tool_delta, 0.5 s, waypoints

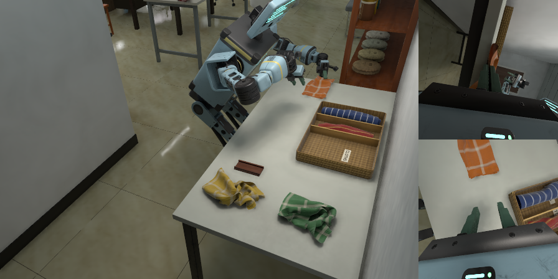R 412 867 1610, 46 83 31, 79 -23 -56, 41. L 655 1017 1925, -14 15 -98, -3 -99 -14, 2. Base. Camera 1825, -4 60 80, 100 7 0

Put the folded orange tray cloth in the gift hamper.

R500500500 L481662505561504525503 B500500500
